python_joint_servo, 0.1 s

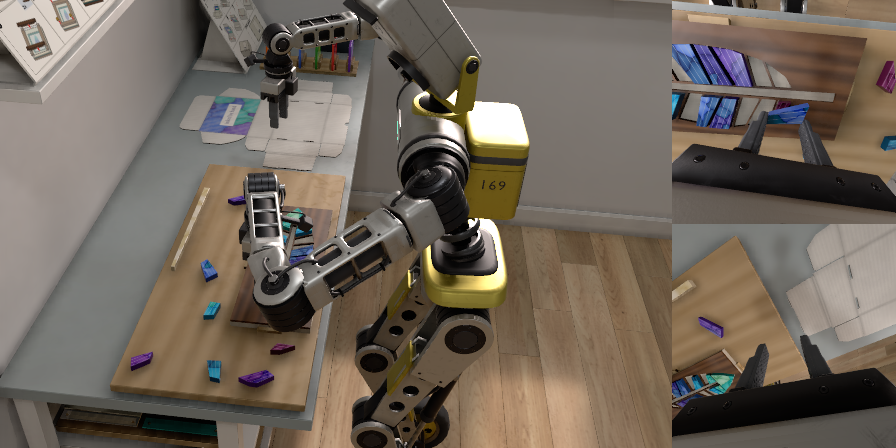R joints 102 80 -105 106 91 -87 -137, 389 -402 169, 0 0 -100, -29 -96 0, 45. L joints 65 33 -80 114 -111 95 67, 362 90 82, 0 1 -100, 20 98 1, 44. Torso joints 429. Base. Camera 180 1257 1097, 3 -80 -60, -100 -6 3
right.servo_j([1.785, 1.388, -1.825, 1.851, 1.597, -1.517, -2.391])
right.gripper.move(0.045)
left.servo_j([1.126, 0.574, -1.391, 1.994, -1.940, 1.662, 1.170])
left.gripper.move(0.044)
torso.move(0.429)
base.move(0.000, 0.000, 0.000)

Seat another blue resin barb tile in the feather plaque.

left.servo_j([1.163, 0.405, -1.466, 1.977, -1.943, 1.665, 0.879])
left.gripper.move(0.041)
